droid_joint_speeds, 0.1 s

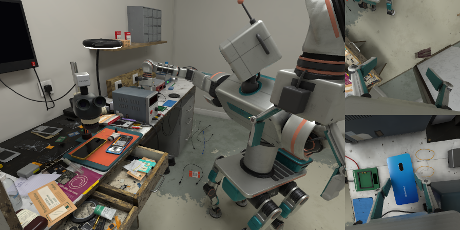R joints 133 98 -86 88 -116 115 84, 514 -688 129, 17 20 -97, 77 -64 0, 74. L joints 17 132 44 85 -103 138 152, 569 437 414, 0 0 -100, 0 100 0, 144. Torso joints 76. Camera 894 608 654, -39 -82 -43, -91 41 3

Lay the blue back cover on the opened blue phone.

[0.00, 0.00, 0.00, 0.00, 0.00, 0.00, 0.00, 0.50, 0.00, 0.00, 0.00, 0.00, 0.00, 0.00, 0.00, 0.00, 0.000]
